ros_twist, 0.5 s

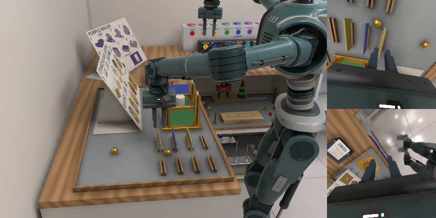R 382 -326 285, 0 0 -100, -100 1 0, 32. L 468 294 109, 0 0 -100, 94 34 0, 18. Base. Camera 206 1215 665, 23 -86 -46, -97 -25 -1

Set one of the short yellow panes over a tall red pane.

right_twist: {linear: {x: 0.000, y: 0.000, z: 0.000}, angular: {x: 0.00, y: 0.00, z: 0.00}}
right_gripper: {position: 0.032}
left_twist: {linear: {x: -0.001, y: 0.000, z: -0.019}, angular: {x: 0.00, y: 0.00, z: 0.00}}
left_gripper: {position: 0.018}
cmd_vel: {linear: {x: 0.000, y: 0.000}, angular: {z: 0.000}}
